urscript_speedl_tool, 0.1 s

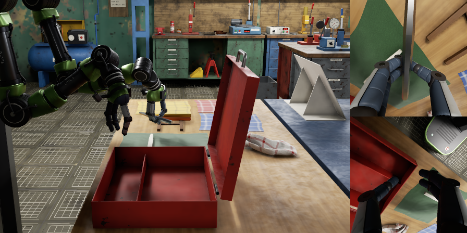R -184 401 1299, 0 100 -1, -63 0 78, 43, tips 0 -30 145, 12 30 147, -12 30 147. L -77 479 1657, 0 100 0, 74 0 68, 0, tips 0 3 141, 12 -1 144, -12 0 144. Base. Camera 545, 0 27 96, 100 0 0

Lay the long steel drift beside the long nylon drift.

speedl(in_tool([0.000, 0.000, 0.000, 0.00, 0.00, 0.00]), a=5) # right
rq_move(168) # right
set_thumb([0.000, 0.000, 0.000]) # right
set_index([0.000, 0.000, 0.000]) # right
set_middle([0.000, 0.000, 0.000]) # right
speedl(in_tool([-0.017, -0.059, 0.003, -0.02, 0.05, 0.42]), a=5) # left
rq_move(255) # left
set_thumb([0.000, 0.000, 0.000]) # left
set_index([0.000, 0.000, 0.000]) # left
set_middle([0.000, 0.000, 0.000]) # left
set_base([0.000, 0.000, 0.00])
